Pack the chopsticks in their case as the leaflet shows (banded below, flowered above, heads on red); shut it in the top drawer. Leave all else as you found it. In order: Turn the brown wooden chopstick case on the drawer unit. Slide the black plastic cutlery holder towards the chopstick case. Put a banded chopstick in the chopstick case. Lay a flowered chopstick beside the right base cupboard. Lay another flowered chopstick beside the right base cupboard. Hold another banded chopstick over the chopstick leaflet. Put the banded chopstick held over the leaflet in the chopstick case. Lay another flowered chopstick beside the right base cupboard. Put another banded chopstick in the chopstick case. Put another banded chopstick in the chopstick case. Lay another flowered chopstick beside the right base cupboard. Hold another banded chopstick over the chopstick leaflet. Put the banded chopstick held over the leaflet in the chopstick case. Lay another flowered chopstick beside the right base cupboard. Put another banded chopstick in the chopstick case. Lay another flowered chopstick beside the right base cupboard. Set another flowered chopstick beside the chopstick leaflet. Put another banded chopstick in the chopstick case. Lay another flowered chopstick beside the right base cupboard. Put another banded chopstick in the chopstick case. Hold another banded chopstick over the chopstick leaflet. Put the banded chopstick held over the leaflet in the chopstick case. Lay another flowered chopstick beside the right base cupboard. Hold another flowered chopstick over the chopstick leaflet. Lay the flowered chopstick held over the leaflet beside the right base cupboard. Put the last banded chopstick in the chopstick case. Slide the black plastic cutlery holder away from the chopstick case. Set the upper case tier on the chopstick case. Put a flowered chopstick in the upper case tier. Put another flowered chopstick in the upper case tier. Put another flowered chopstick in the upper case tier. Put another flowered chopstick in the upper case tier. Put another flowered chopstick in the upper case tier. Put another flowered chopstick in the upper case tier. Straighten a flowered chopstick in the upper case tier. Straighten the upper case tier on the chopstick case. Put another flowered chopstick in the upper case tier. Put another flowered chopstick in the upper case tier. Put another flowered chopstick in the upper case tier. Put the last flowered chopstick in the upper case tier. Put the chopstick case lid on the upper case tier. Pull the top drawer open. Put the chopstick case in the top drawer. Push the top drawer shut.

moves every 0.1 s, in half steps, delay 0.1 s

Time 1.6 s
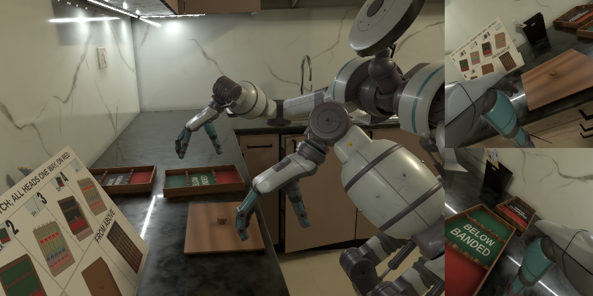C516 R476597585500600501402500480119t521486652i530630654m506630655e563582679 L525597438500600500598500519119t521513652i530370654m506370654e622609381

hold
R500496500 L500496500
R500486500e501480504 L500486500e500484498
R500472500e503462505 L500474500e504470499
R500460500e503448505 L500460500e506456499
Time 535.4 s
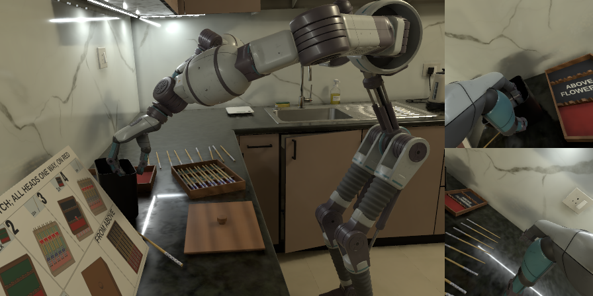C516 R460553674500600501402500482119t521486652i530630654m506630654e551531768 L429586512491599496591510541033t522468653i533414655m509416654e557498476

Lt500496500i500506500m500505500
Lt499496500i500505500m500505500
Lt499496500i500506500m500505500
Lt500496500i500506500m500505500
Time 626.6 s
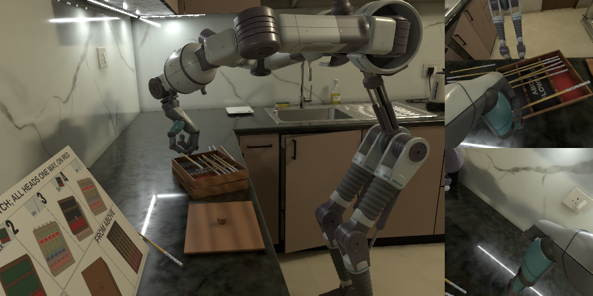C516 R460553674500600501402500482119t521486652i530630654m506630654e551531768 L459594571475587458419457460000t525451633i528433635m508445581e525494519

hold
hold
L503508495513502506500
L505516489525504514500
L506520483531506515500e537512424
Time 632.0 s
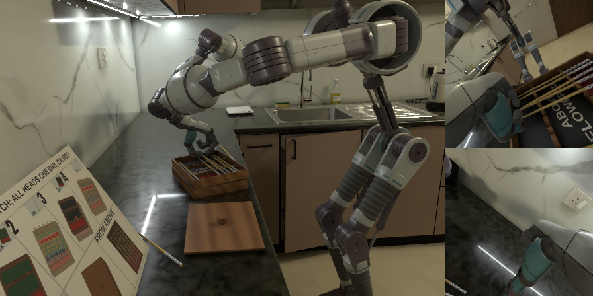C516 R460553674500600501402500482119t521486652i530630654m506630654e551531768 L479600585508600504412509453000t524457633i527427636m509446593e530513510

L502506501
hold
hold
hold
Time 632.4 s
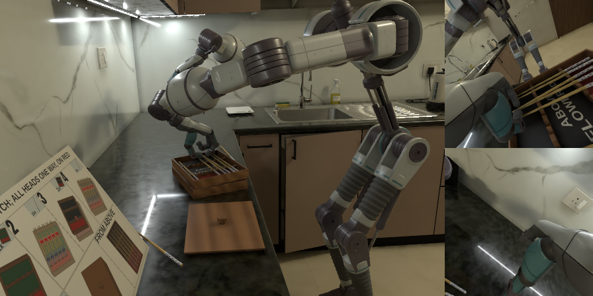C516 R460553674500600501402500482119t521486652i530630654m506630654e551531768 L479602585508600504412509453000t524457633i527427636m509446593e530514510

Lt500497501i500504500
Lt500495501i500505500
Li500506499
Lt500496500i501505500
Lt500496500
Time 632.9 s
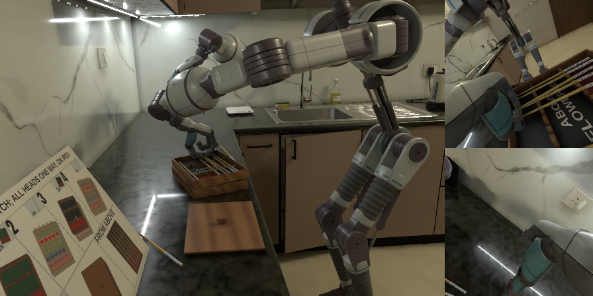C516 R460553674500600501402500482119t521486652i530630654m506630654e551531768 L479602585508600504412509453000t524453634i527431636m509446593e530514510

Lt500499499i500501499m500500499
Lt500497498i500503498m500500496
hold
Lt501496498i501504498m500500496
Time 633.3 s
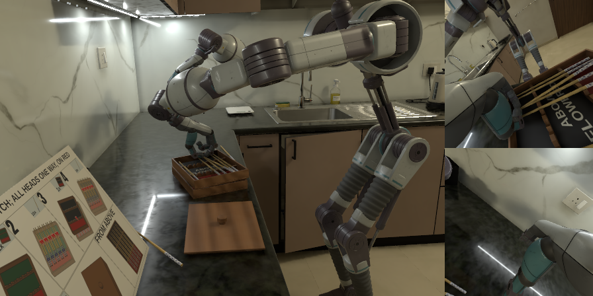C516 R460553674500600501402500482119t521486652i530630654m506630654e551531768 L479602585508600504412509453000t524451634i528433636m509446592e530514510

Lm500500496
L500496500m500500496
L502494501500502500500m500500496
L505496503499506502500
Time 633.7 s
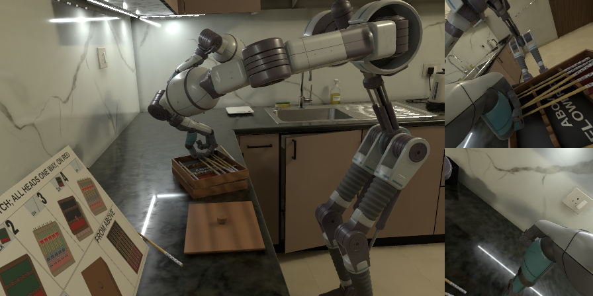C516 R460553674500600501402500482119t521486652i530630654m506630654e551531768 L479602585508600504412509453000t524451633i528434636m509446587e530514510

L509498504498508503500m500500496
L511498505498508503500
L511498505498508506500
L511500505498510506500m500499499e501486498
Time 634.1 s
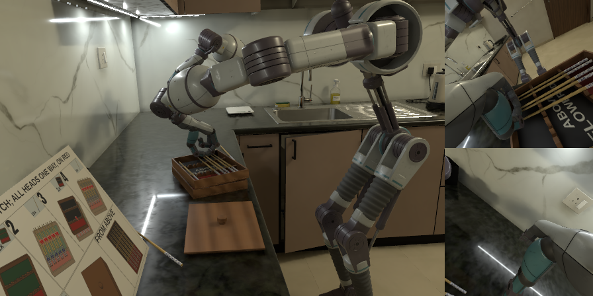C516 R460553674500600501402500482119t521486652i530630654m506630654e551531768 L480601586506600503410507457000t524451633i528434635m509446582e530513510

L508500503e499488502
L503502502
hold
L500504500500502500500
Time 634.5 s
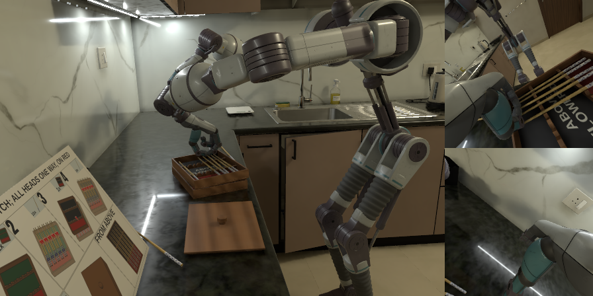C516 R460553674500600501402500482119t521486652i530630654m506630654e551530768 L482601587504600502408504461000t524451633i528434635m509445581e530511510

hold
hold
hold
hold
Lt500499499i500502499
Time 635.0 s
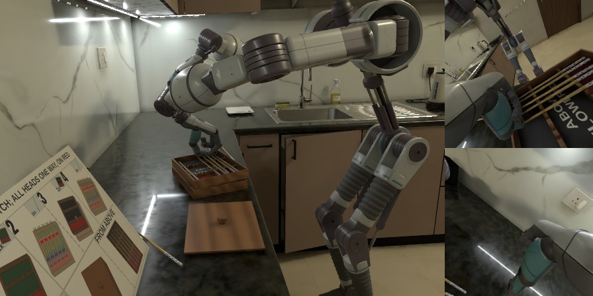C516 R460553674500600501402500482119t521486652i530630654m506630654e551531768 L482601587504600502408504462000t524451633i528434635m509445581e530511510

Lt500501500i500501500
Li500499500
Lt500501500
Lt500501500i500498500
Lt500503500i499496500m500501503
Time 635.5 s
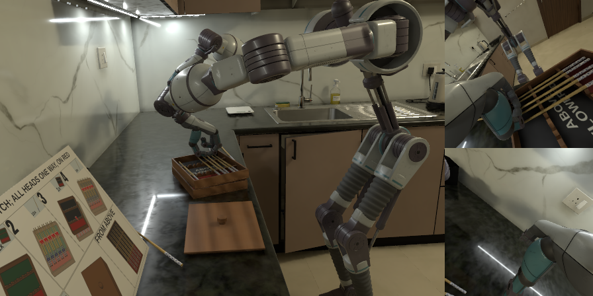C516 R460553674500600501402500482119t521486652i530630654m506630654e551531768 L482601587504600502408504462000t524452633i528433635m509445581e530511510

Lt500507500i499493500m500501507
Li499492500m500501509
Lm500500507
Lm500500505
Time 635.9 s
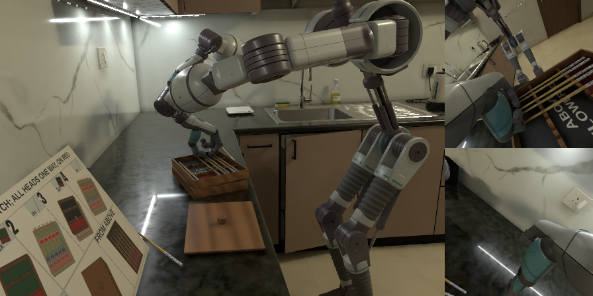C516 R460553674500600501402500482119t521486652i530630654m506630654e551531768 L482601587504600502408504462001t524457633i527427635m509446587e530511510

hold
hold
L500494500
L500480500
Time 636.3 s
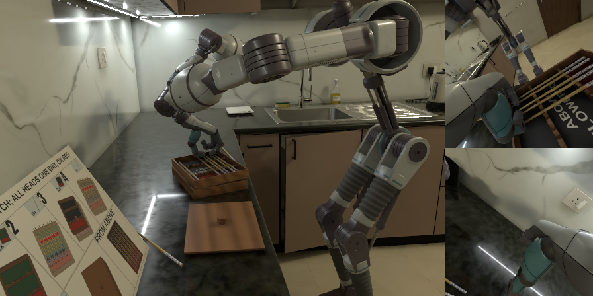C516 R460553674500600501402500482119t521486652i530630654m506630654e551531768 L482601587504600502408504462004t524459633i527424636m509446592e530511510

L500464500
L502454497e502472489
L513452487499498502500e511464476
L531456470497500505500
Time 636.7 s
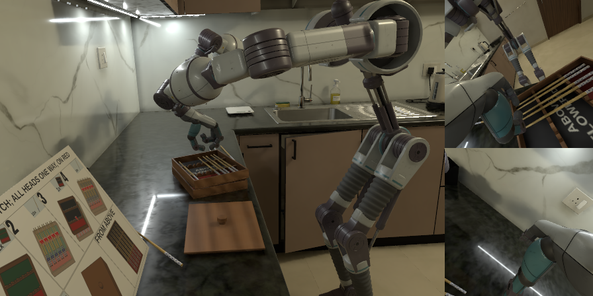C516 R460553674500600501402500482119t521486652i530630654m506630654e551531768 L482594586503600502408504462004t524459633i527424636m509446592e531508508

L548466455495500508500
L562480440493500510500e551468426
L568490435495500511500e557472423
L567500434495500511500e566478421
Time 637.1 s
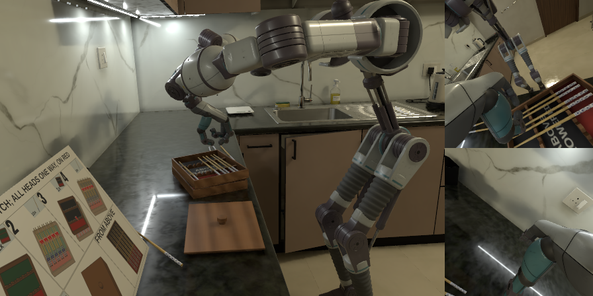C516 R460553674500600501402500482119t521486652i530630654m506630654e551531768 L493588576496600498408496461004t524459633i527424636m509446592e538500496

L565512437495500511500e562490430
L558514444496500509500e558494440
L542518461498500506500e541500460
L519518481
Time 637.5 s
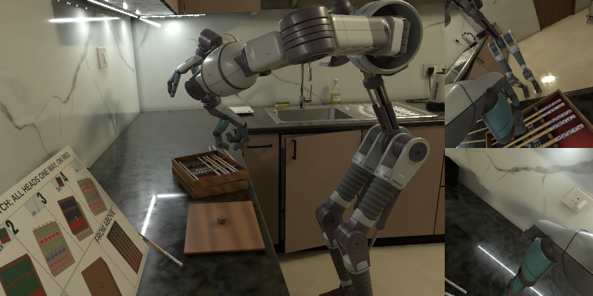C516 R460553674500600501402500482119t521486652i530630654m506630654e551531768 L505590563488599495409487462004t524459633i527424636m509446592e551497481

L505518496
L497512501
L497508501
L500504500
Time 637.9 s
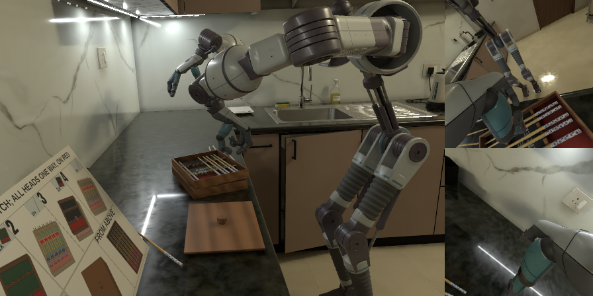C516 R460553674500600501402500482119t521486652i530630654m506630654e551531768 L506593562487599495409486462004t524459633i527424636m509446592e554498479

hold
hold
hold
hold
L503518499
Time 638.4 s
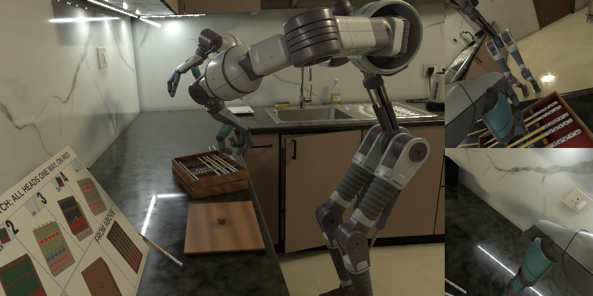C516 R460553674500600501402500482119t521486652i530630654m506630654e551531768 L506593562488599495409487462004t524459633i527424636m509446592e553499479

L506534499
L504534498
L501520498
L500514500e499500502
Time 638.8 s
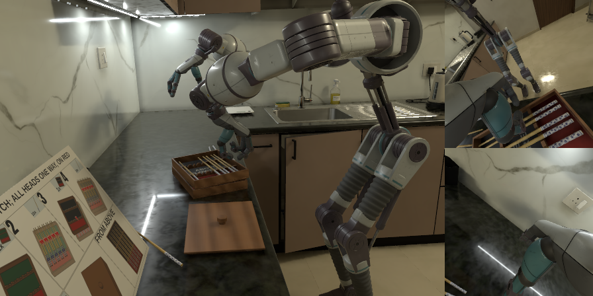C516 R460553674500600501402500482119t521486652i530630654m506630654e551531768 L507598562488599495409487462004t524459633i527424636m509446592e553502479

L502514501
L500508500
hold
hold
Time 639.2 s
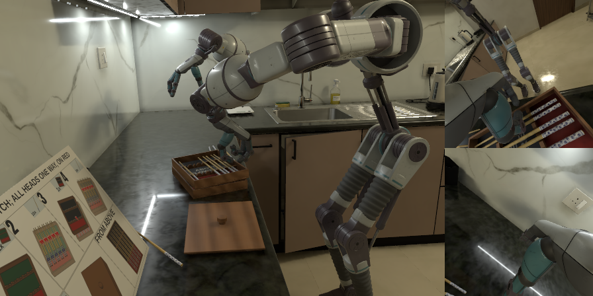C516 R460553674500600501402500482119t521486652i530630654m506630654e551531768 L507601562488599495409487462004t524459633i527424636m509446592e553502480

hold
Lt500497500i500502500
Lt500494500i500505500
hold
Lt500499500i501505500
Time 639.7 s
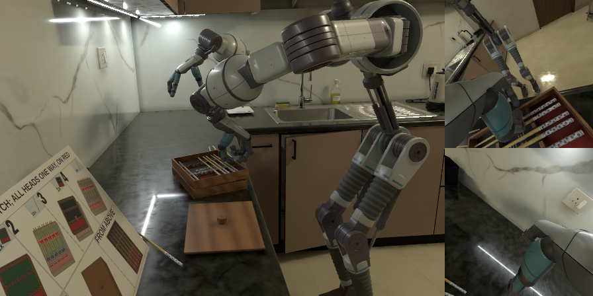C516 R460553674500600501402500482119t521486652i530630654m506630654e551531768 L507601562488599495409487462000t524456633i527427636m509446592e553502480

Lt500502500i501505500
Li501505500
Lt500500499i500501500
Lt500496499i500502499
Lt501493497i501504497m500500497
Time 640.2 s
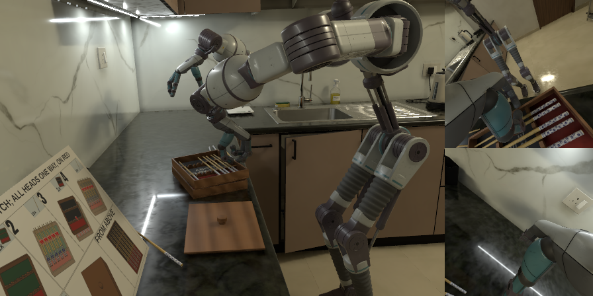C516 R460553674500600501402500482119t521486652i530630654m506630654e551531768 L507601562488599495409487462000t524457633i528432636m509446592e553502480

Lt501490496i501507496m500501496
hold
Li501507496m500500496
Lm500500496
Lm500500496
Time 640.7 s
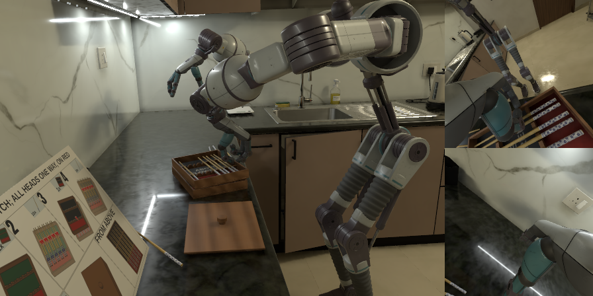C516 R460553674500600501402500482119t521486652i530630654m506630654e551531768 L507601562488599495409487462000t524455633i527433635m509447588e553502480

Lm500500496
hold
L498498499m500500496
hold
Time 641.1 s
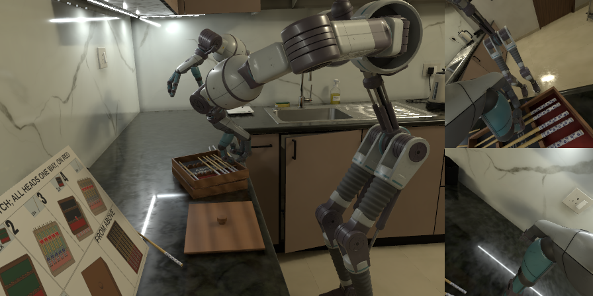C516 R460553674500600501402500482119t521486652i530630654m506630654e551531768 L507601562488599495409487462000t524455633i527433635m509447583e553502480

L496498500
L494498498m500498498
L492498497
L494498498
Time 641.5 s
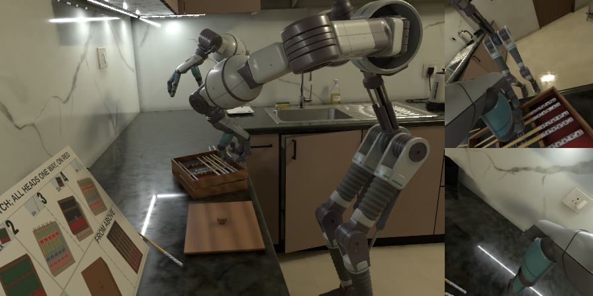C516 R460553674500600501402500482119t521486652i530630654m506630654e551531768 L506601562488599495409487462000t524454633i527432635m509446580e553502480

L494500498
L495500497
L497502498
L498504499
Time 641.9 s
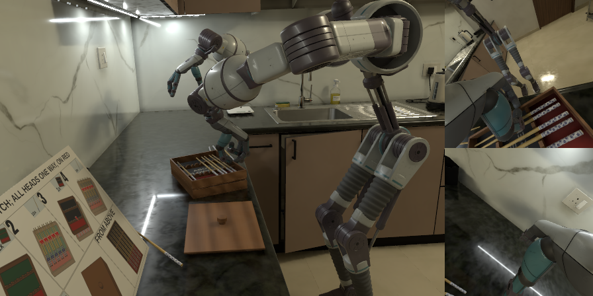C516 R460553674500600501402500482119t521486652i530630654m506630654e551531768 L505601561488599495409487462000t524454633i527432636m509445579e552503480

L500506500
L500506500
L500504500
L500504500
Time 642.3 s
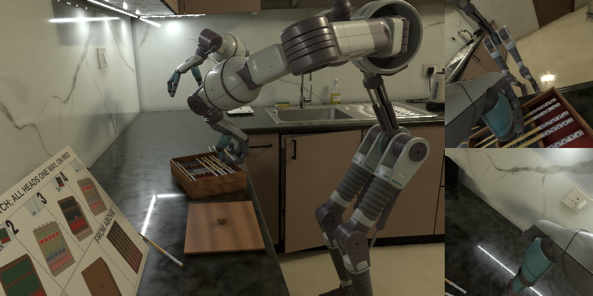C516 R460553674500600501402500482119t521486652i530630654m506630654e551531768 L505602561488599495409487462000t524454633i527432636m509445579e552503480

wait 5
Lt501497499i501504498
L498502499t500499500i500501500
Lt500501500i500499500
hold
Lt500502500i500499500
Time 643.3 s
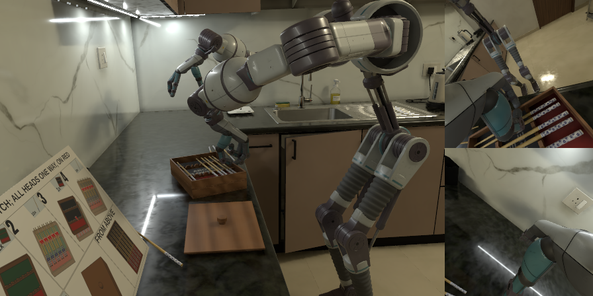C516 R460553674500600501402500482119t521486652i530630654m506630654e551531768 L505603561488599495409487462000t524455633i527431636m509445579e552504480

L500502500i500498500
Lt500505500i499495500
Lt500503500
Lt500502500i499496500m500501504
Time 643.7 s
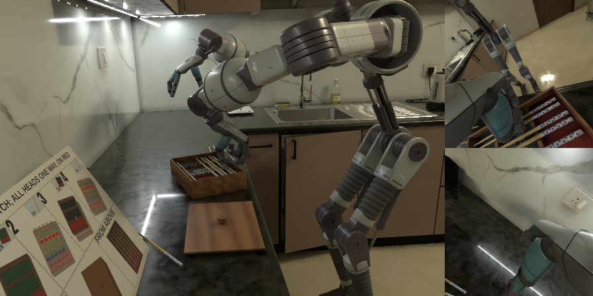C516 R460553674500600501402500482119t521486652i530630654m506630654e551531768 L505603561488599495409487462001t524458633i527428636m509445579e552504480

Lm500501508
L500492500m500502509
L502476501m500500508
L501458503m500500506e502474497
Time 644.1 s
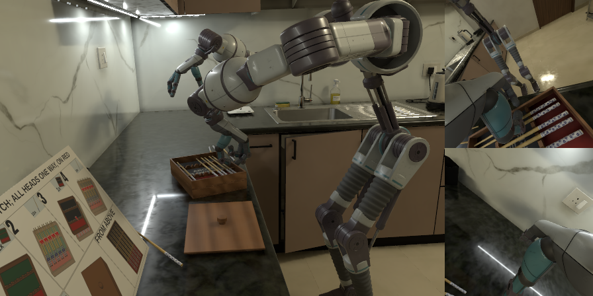C516 R460553674500600501402500482119t521486652i530630654m506630654e551531768 L505602561488599495409487462002t524459633i527425636m509447587e552504480

L498446503497498501500m500499504e501466498
L495450508490490501500e493466507
L494466517480480501500m500500502e480470520
L494484524475474503500m500500501e470472531
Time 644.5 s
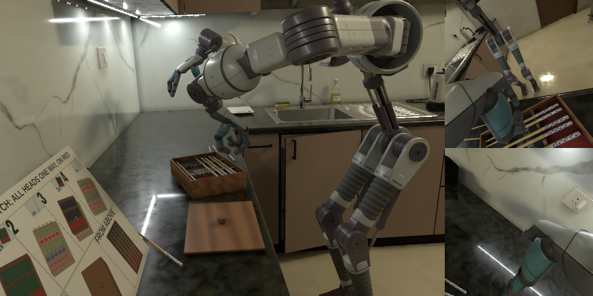C516 R460552674500600501402500482119t521486652i530630654m506630654e551531768 L504592562487599490411484458003t524459633i526425636m509446592e552498480

L493490526473470504500e467472536
L490488527475470505500
L495492526475470505500
L494490524477470506500
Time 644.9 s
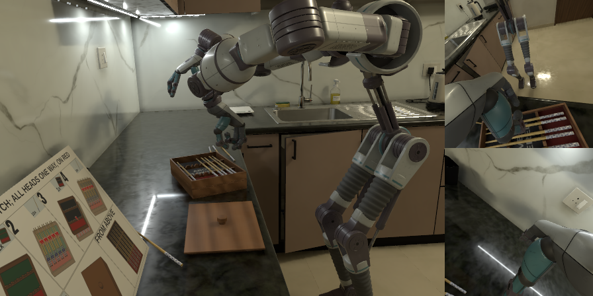C516 R460553674500600501402501482119t521486652i530630654m506630654e551531768 L503590566489594469422472444003t524459633i526425636m509446593e546492487

L491492525477468509500
L491494525477468509500e473474538
L491494525479468510500e474470540
L492496523481468511500
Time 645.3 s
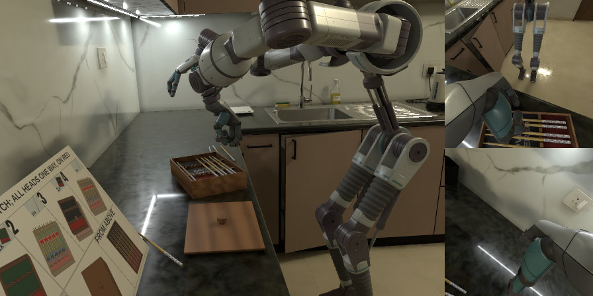C516 R460553674500600501402501482119t521486652i530630654m506630654e551531768 L502588571493587451438458434003t524459633i526425636m509446593e540487495

L492494523481468514500
L494498524481468514500
L492496523483468515500e482474536
L492498523484468514500e484476532
